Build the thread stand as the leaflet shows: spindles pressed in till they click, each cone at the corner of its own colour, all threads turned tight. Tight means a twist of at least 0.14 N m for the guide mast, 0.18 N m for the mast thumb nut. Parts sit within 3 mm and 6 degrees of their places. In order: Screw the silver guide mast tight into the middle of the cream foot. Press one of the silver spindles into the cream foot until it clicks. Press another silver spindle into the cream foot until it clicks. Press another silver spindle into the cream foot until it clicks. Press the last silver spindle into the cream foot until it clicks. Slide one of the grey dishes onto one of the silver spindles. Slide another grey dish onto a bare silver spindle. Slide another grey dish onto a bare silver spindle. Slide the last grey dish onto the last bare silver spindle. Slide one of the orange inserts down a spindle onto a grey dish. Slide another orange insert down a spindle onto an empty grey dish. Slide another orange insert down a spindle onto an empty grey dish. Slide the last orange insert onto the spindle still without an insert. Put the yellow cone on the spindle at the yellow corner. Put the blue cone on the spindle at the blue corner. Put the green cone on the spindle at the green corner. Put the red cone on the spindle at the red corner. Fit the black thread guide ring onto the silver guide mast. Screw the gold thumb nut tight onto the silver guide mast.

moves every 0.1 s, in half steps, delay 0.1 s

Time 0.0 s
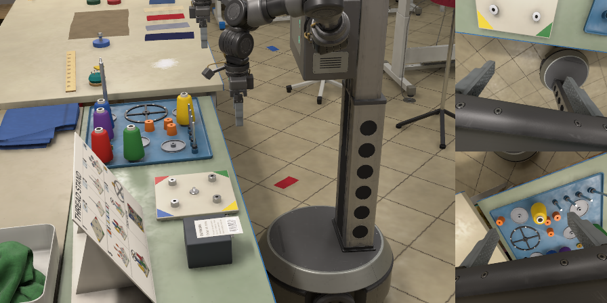C528 R472672770500600500505500400110e512579822 L500693661500600500495500600110e555602641

hold
R500496500 L500496500
R500488500e500488500 L500488500e500488500
R500476500e500474500 L500476500e500476500
R501464502e500462500 L501464502e500462500
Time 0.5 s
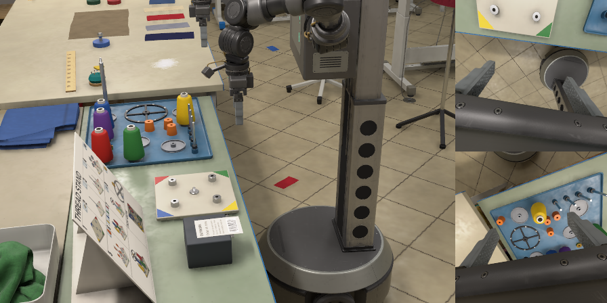C528 R472671770500600500505500400110e512578822 L500691661500600500495500600110e555601641

R501454502e503456501 L501454502e501456502
R501444502e505452502 L501444502e503450503
R500446500e503454501 L500446500e503452501
R500454500e500456500 L500454500e500456500
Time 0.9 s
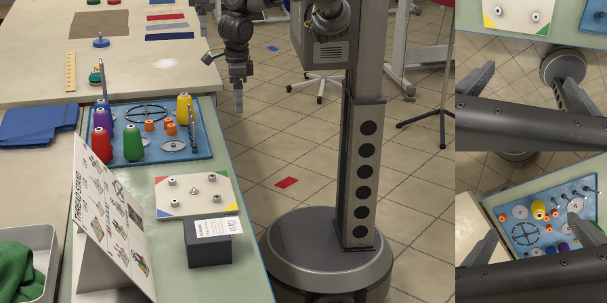C528 R472660770500600500505500400110e512570822 L500681661500600500495500600110e555592641

R500460500e498458501 L500458500e500458500
R500458500e500458500 L500456500e500456500
R500458500e500458500 L500458500e500458500
R501458502e500458500 L501458502e500458500
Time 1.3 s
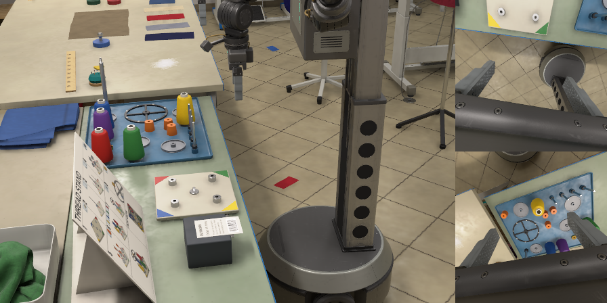C528 R472652770500600500505500400110e512561823 L500672661500600500495500600110e555583641

R501456502e500458500 L501456502e500458500
R500458500e500458500 L501458502e500458500
R500460500e500458500 L500460500e499458498
R500458500e500458500 L500458500e500458500
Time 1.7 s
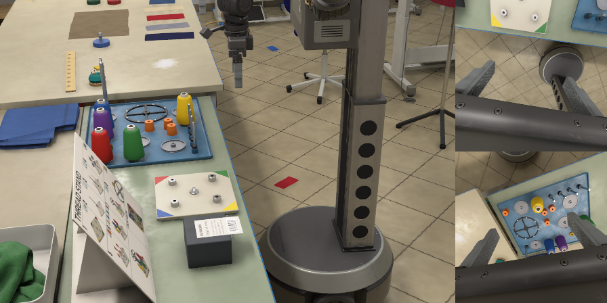C528 R472644770500600500505500400110e512552823 L500664661500600500495500600110e555574641

R500458500e500458500 L500458500e500458500
R500458500e500458500 L500458500e500458500
R501460502e500458500 L501460502e499458498
R501458502e498458501 L501458502e499458498
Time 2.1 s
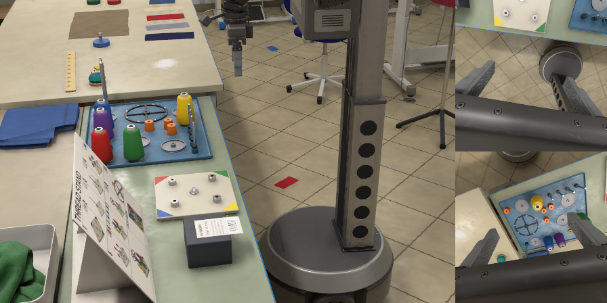C528 R472634770500600500505500400110e512543822 L500655661500600500495500600110e555565641

R501464502e497458499 L500462500e497460499
R500472500e495464498 L500472500e497466497
R500486500e495480498 L500486500
hold
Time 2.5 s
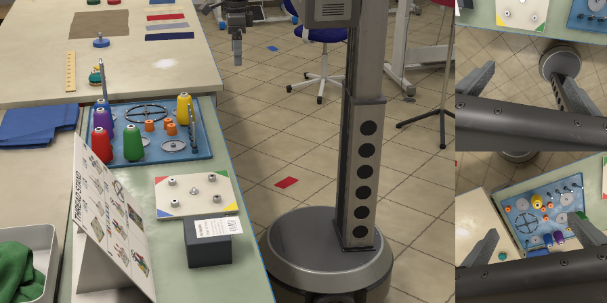C528 R472627770500600500505500400110e512535822 L500648661500600500495500600110e555557641

hold
hold
hold
hold
B500500502
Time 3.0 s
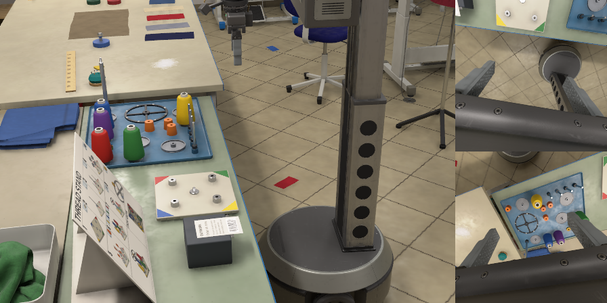C528 R472627770500600500505500400110e511534822 L500648661500600500495500600110e555557641

B500500508
B500500516
B500500524
L504500498 B500500532
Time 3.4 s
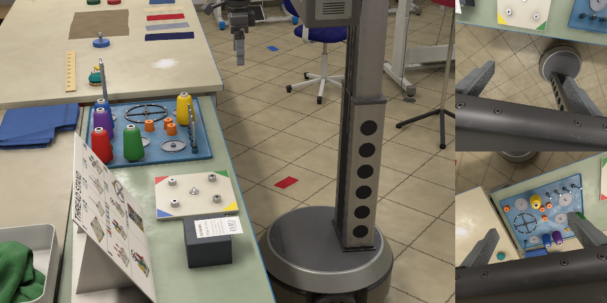C528 R472627768500600500507500400110e511534821 L502648659500600500493500600110e558557640

R503498497 B500500539
B500500547
B500500554
L502500499 B500500560
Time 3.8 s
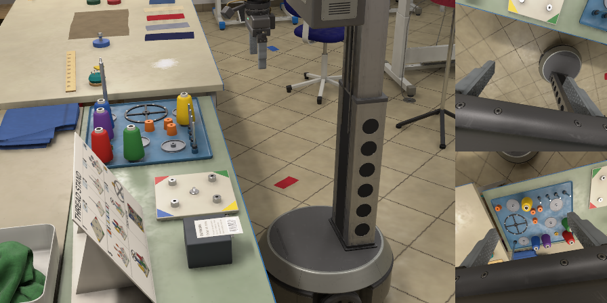C528 R475627755500600500518500402110e507534812 L516648651500600500482500598110e573557638

B500500565
R502500499 B500500571
B500500575
L503498501 B500500580
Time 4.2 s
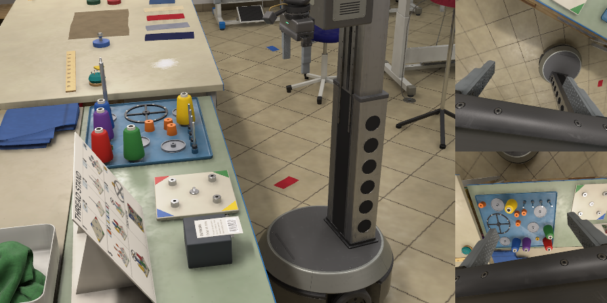C528 R482627735500600500535500406110e504534798 L542648640500600500465500594110e600557638

B500500583
B500500585
B500500587
B500500588
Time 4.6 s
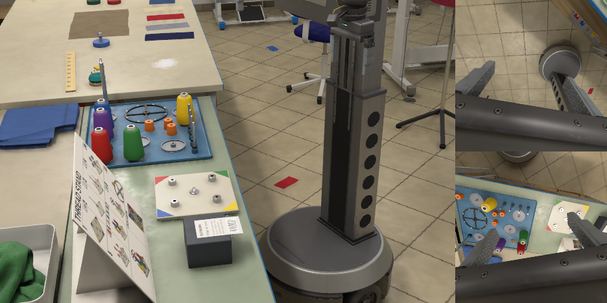C528 R495627715500600500554500416110e503534778 L573648635500600500446500584110e635557646

B500500588
B500500588
B500500587
B500500584
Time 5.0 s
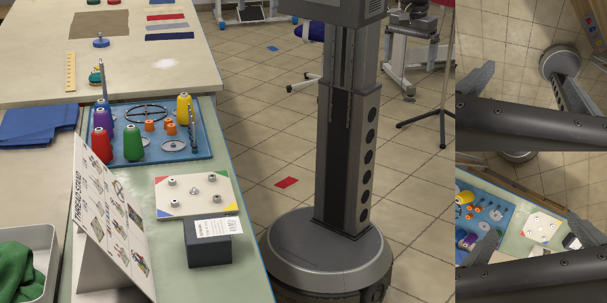C528 R518627693500600500575500434110e507534757 L616648637500600500425500566110e668557663

B500500582
B500500579
B500500575
B500500569
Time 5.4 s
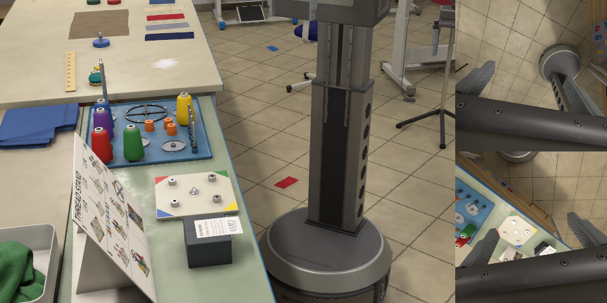C528 R539627681500600500587500451110e516534740 L646648647500600500413500549110e695557686

B500500563
B500500558
B500500551
L497498499 B500500545
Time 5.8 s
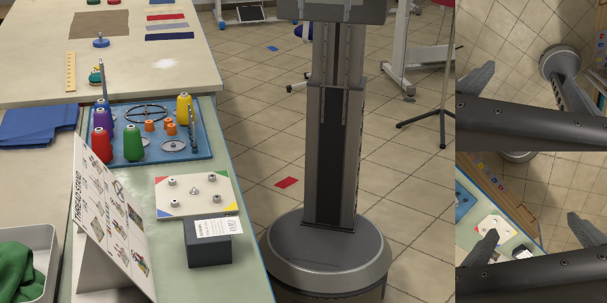C528 R562627673500600500596500471110e526534728 L674648663500600500404500529110e711557708

B500500537
L497500499 B500500530
R496500500 B500500522
B500500514
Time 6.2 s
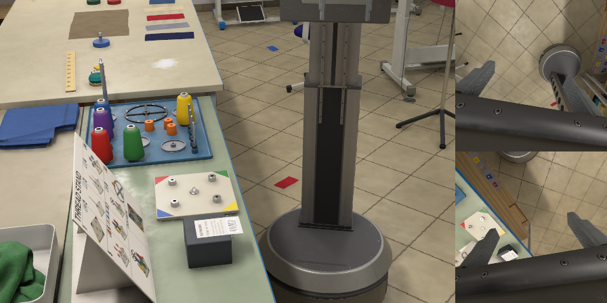C528 R575627671500600500598500482110e532534721 L687648673500600500402500518110e719557722

R496500500 L495498498
B506500501
B516500499
B528500500
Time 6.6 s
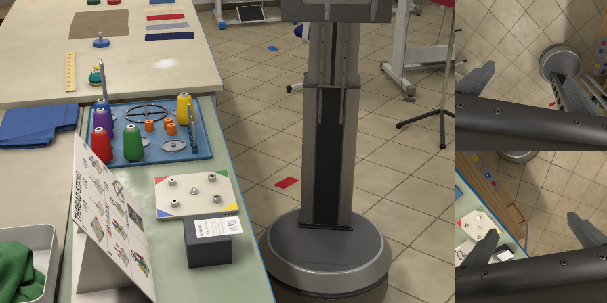C528 R578627671500600500599500485110e534534719 L689648675500600500401500515110e720557725

B540500499
B550500499
L500504489 B557500499
B563500500
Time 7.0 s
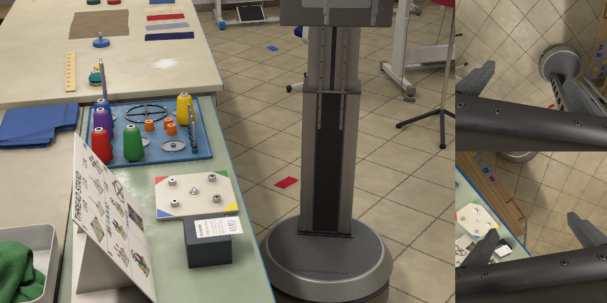C528 R575627656500600500599500484110e531534704 L687648661500600500401500516110e718557709

B568500500
B570500500
B569500499
R499500498 B566500499
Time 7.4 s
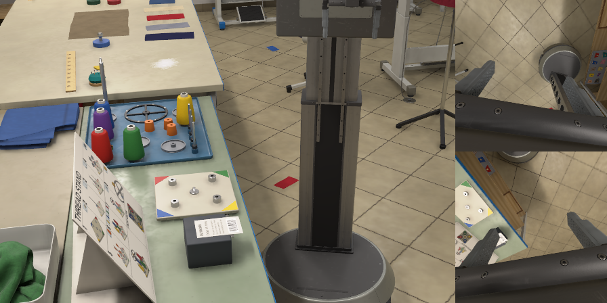C528 R571627632500600500599500484110e527534677 L683648637500600500401500516110e713557683

B561500499
B555500500
B546500500
B535500500
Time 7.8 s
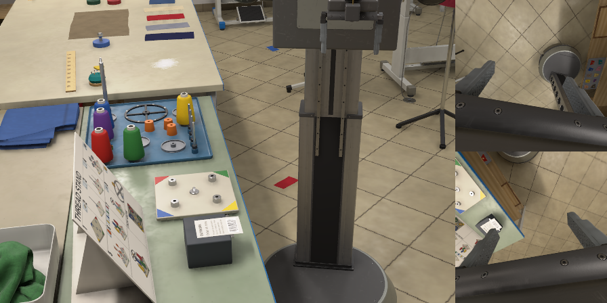C528 R566628602500600500599500484110e523534652 L678648607500600500401500516110e709557657

B523500500
B511500500
B502500495
B499500486
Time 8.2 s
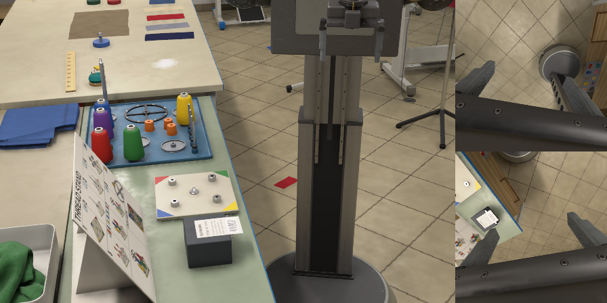C528 R564628591500600501599500484110e521534642 L676648596500600501401500516110e707557646

B499500473
L495500498 B500500461
R492504492 B500500449
B500500440
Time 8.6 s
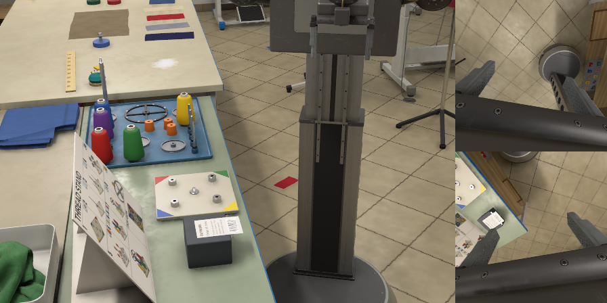C528 R558627594500600500597500478110e517534645 L670648591500600500403500522110e703557638

L495498498 B500500432
R498498505 B500500426
B500500422
B500500418
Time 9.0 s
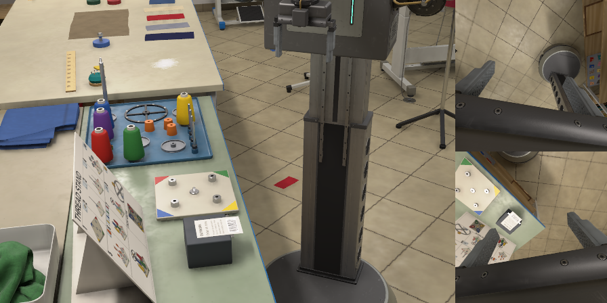C528 R536627598500600500592500460110e506534657 L645648574500600500408500540110e687556614

R498500501 B500500418
B500500419
B500500423
B500500428
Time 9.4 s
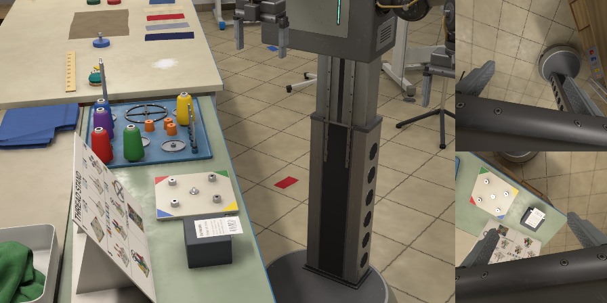C528 R512627610500600500580500440110e496534674 L612648561500600500420500560110e663556590

B500500436
B500500445
B500500455
R503500497 B500500467
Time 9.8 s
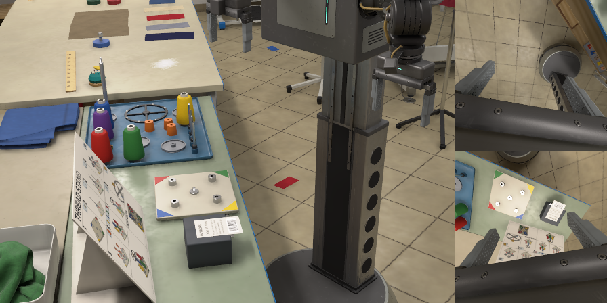C528 R494627624500600500567500426110e492534689 L584648557500600500433500574110e639556575

L504500498 B500500478
hold
L506500499
hold
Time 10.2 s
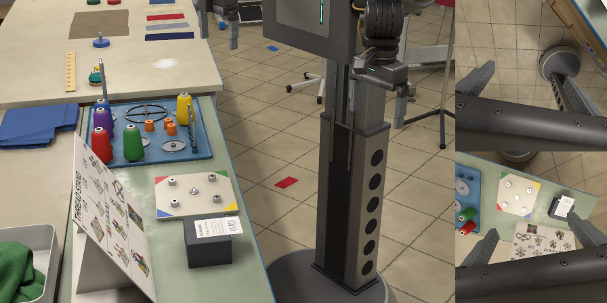C528 R489627629500600500561500421110e491534695 L573648556500600500439500579110e630556571

hold
R500500500
hold
hold
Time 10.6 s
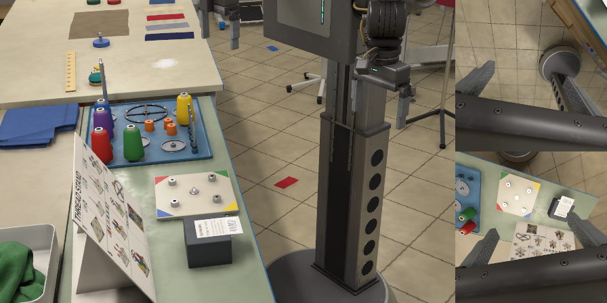C528 R489627629500600500562500421110e491534695 L575648556500600500438500579110e631557571

hold
L501500502
hold
hold
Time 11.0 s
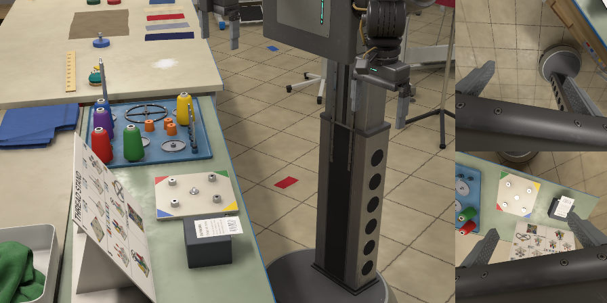C528 R489627629500600500562500421110e491534694 L575648556500600500438500579110e631557571

R483508525500508500460
R466516552500516500460
R449524577500526500460
R440528592500532500460
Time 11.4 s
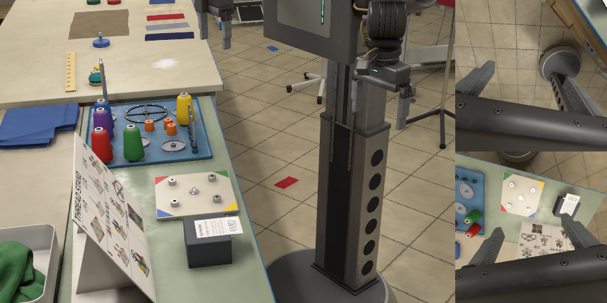C528 R485630635500600500556500417085e488533698 L575648556500600500438500579110e631557571

R436532598500536500460e421504568
R437532595500538500500e407518571
R436534594500540500500e405528572
R436534589500540500500e407538576
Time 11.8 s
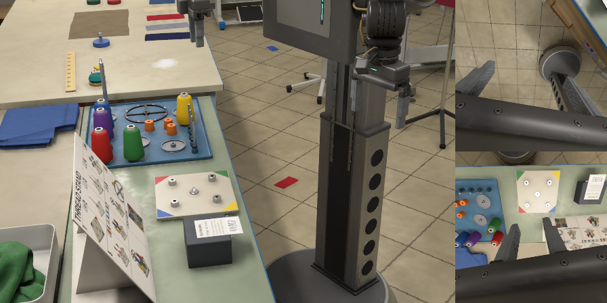C528 R472636655500600500532500405038e472534711 L574648556500600500438500579110e631557571

R436534589502540499500e406548579
R439532586502540499500e414554577
R441532585501540502500e429550577
R442532582501540502500e440552577
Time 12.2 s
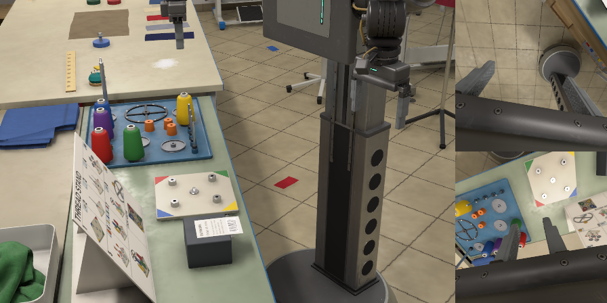C528 R459643673501600500504500400038e452543728 L574648556500600500438500579110e631557571

R443530580502542499500e448552580
R443530575502542499500e454556579
R444532577501540502500e460558579
R444532577501538502500
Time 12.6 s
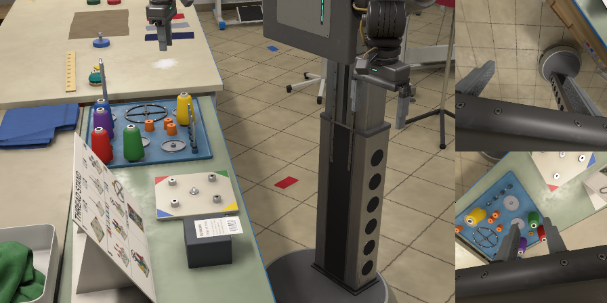C528 R447650689501600500474500403038e441554745 L575648556500600500438500579110e631557571

R444530577500540500500
R445528574500540500500
R447528573501540502500
R448528575503542501500
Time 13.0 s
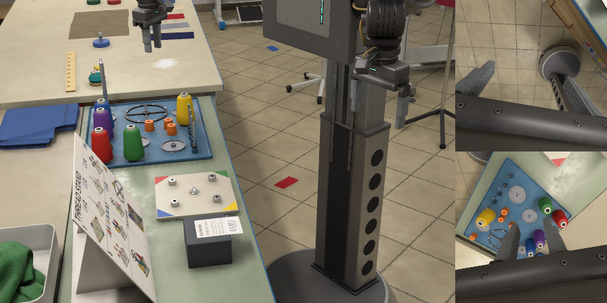C528 R436656705500600499448500415038e436564761 L574648556500600500438500579110e631557571

R448528575500542500500e503532566
R446528576500540500500
R447528578501540502500
R447528578501540502500
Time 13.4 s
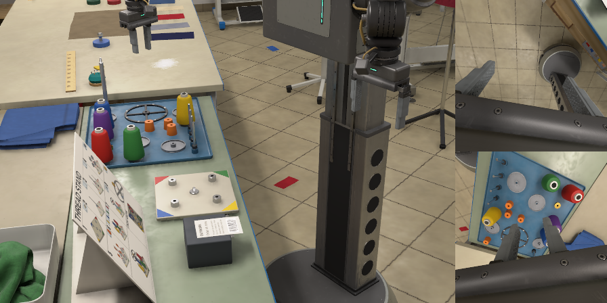C528 R425662721501600500426500433038e436572776 L574648556500600500438500579110e631556571

R447528578501540502500
R445528579500540500500
R446528581500540500500e515532548
R446526581501540502500
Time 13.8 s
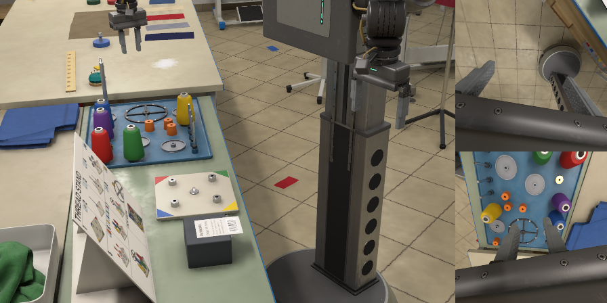C528 R414668737501600499409500458038e438581788 L574648556500600500438500579110e631557571

R446526581501540502500
R446528585503540501500e509544535
R442528587503540501500
R441530589501542502500
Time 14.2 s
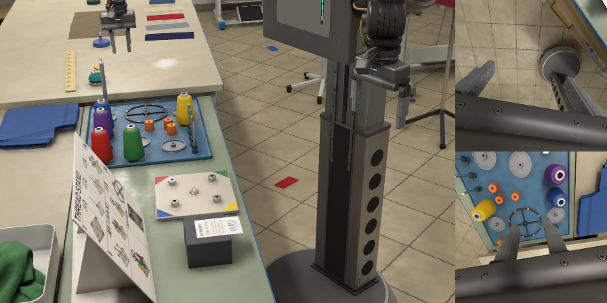C528 R403673754500600500401500485038e441588797 L575648556500600500438500579110e631557571

R440530592500540500500
R440530592500540500500
R437530595501540502500e491528495
R436530594501538502500e489530490
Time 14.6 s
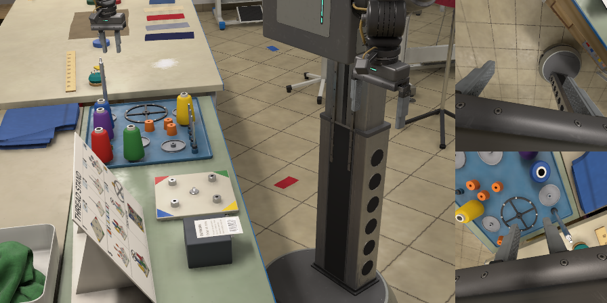C528 R390680773501600499401501514038e442594800 L574648556500600500438500579110e631557571

R439528590501534502500
R442526582501530502500
R454520564501522502500
R467512545501514502500
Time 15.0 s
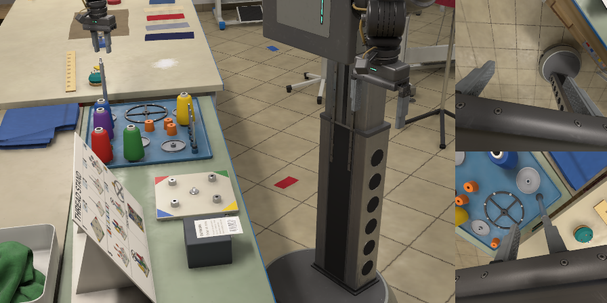C528 R379686792501600499407501537038e438599795 L574648556500600500438500579110e631557571

R481506521
R492502506501502502500 L502500499
hold
hold
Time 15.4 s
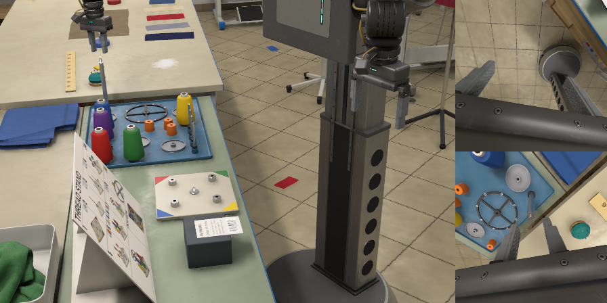C528 R376687796500600499409501542038e435601790 L574648556500600500438500579110e631557571

R499530498e496526500
R499562498
R500580500502500499500
R497576499e491548484
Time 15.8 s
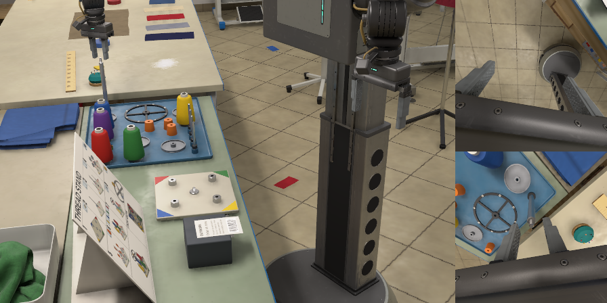C528 R376695796500600500409500542038e434606790 L575648556500600500438500579110e631557571

R499558498e494544487
R500536500e501528493
R502518499
R502510499
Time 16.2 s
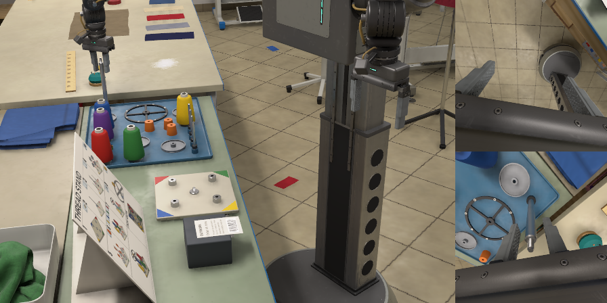C528 R375706795500600500409500541038e433614787 L574648556500600500438500579110e631557571

R500504500
hold
hold
R500500500500500500462
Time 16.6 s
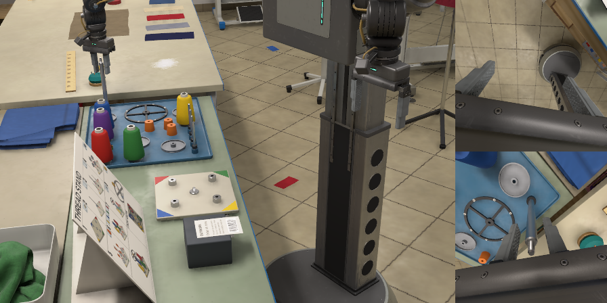C528 R375707795500600500409500541038e433615786 L574648556500600500438500579110e631557571

hold
hold
hold
hold
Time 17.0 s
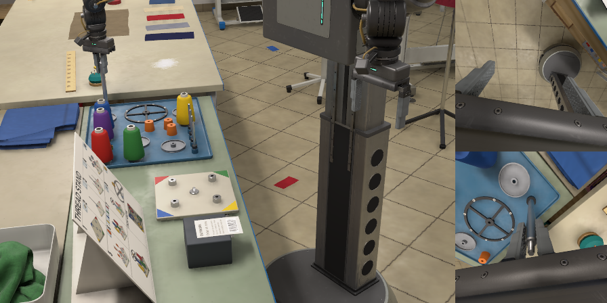C528 R376707795500600500409500541016e433615786 L574648556500600500438500579110e631557571

hold
R500496500
R502474499
R503450497
R511438486
R525438472500498500500
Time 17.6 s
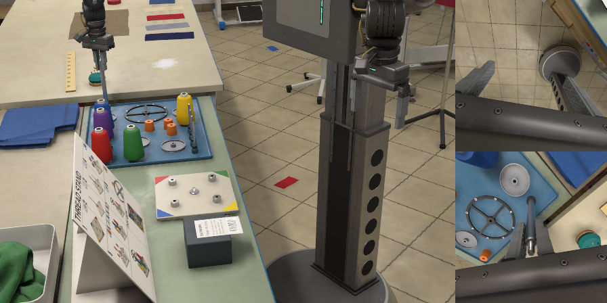C528 R376702795500600500409500541015e434611788 L574648556500600500438500579110e631557571

R541444449500496500500
R555454430500494500500
R564466417500494500500
R568476411499494498500
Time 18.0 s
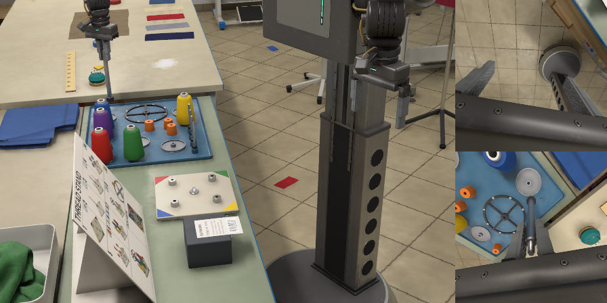C528 R383691786499600501408499539015e440605799 L574648556500600500438500579110e631557571

R571484408499494498500
R570488406499492498500
R568492407499494498500e495492493
R568494407499494498500e488486483
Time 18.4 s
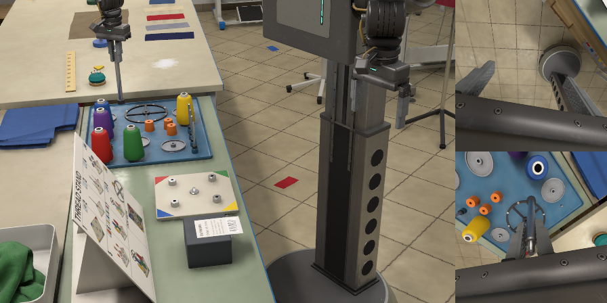C528 R397687767499600501406499535015e443604803 L574648556500600500438500579110e631557571

R569496404497492499500e483478472
R569496404499492498500
R567494403499494498500
R565496399498494496500e466480438
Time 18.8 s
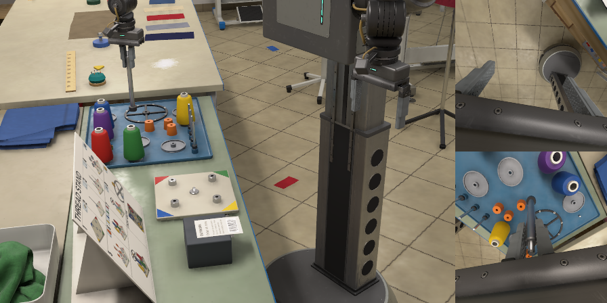C528 R410686749498600501405498530015e440601798 L574648556500600500438500579110e631557571

R562498398498492496500e464466424
R562498398499492498500
R561498399500492500500
R559500400499492498500
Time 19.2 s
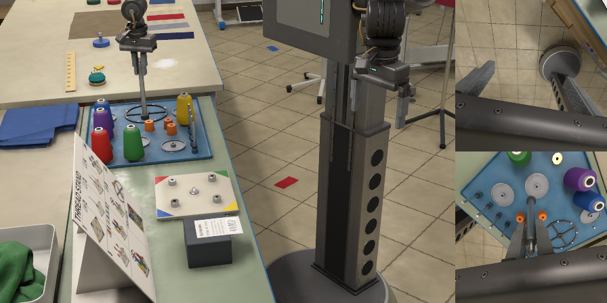C528 R423685728499600500403499525015e433595784 L574648556500600500438500579110e631557571

R555500397499492498500
R555502397499492498500e478488385
R553502396500492500500e483488383
R553504398500492500500e492492381
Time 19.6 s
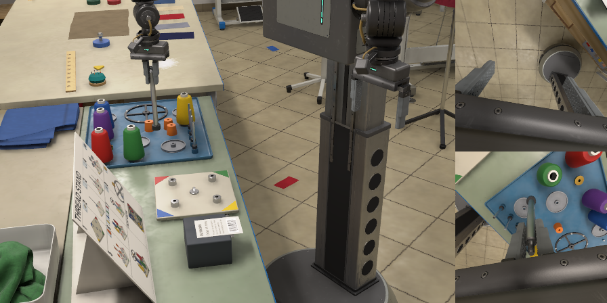C528 R435685707499600500402499519015e427593762 L574648556500600500438500579110e631556571

R552504399500494500500e499498383
R553504396499494498500e507498381
R552508399499492498500
R549508398498492501500
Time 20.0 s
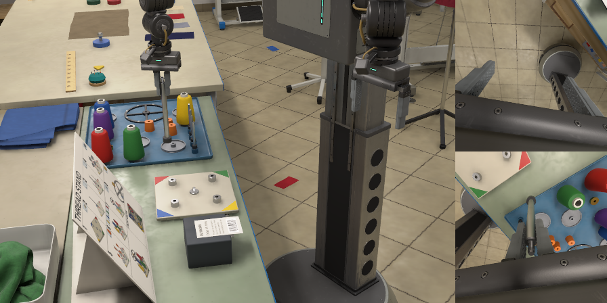C528 R445686686500600501401500515015e426592737 L574648556500600500438500579110e631557571

R549510398498494501500
R549512398500494500500
R550516399500494500500
R549522402498494501500
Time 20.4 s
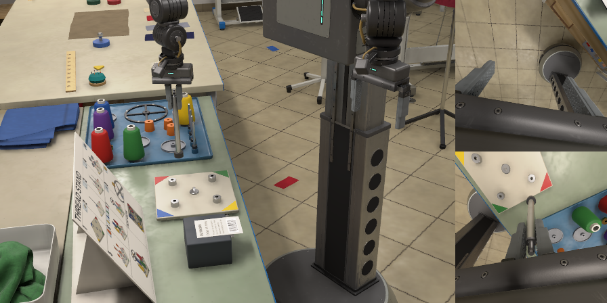C528 R455688665500600501400500510015e431594714 L574648556500600500438500579110e631557571

R544526411498494501500
R537530425e543520424
R525532448
R513530470498498501500
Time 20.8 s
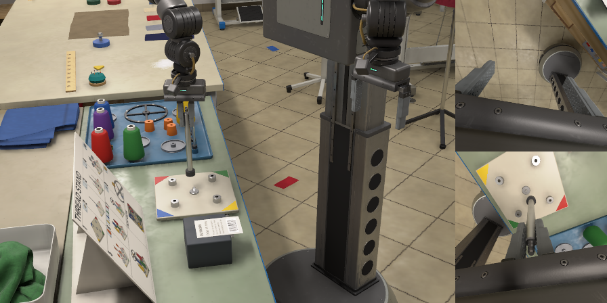C528 R465694646500600501400500506015e440599695 L574648556500600500438500579110e631557571

R504520489
hold
hold
hold
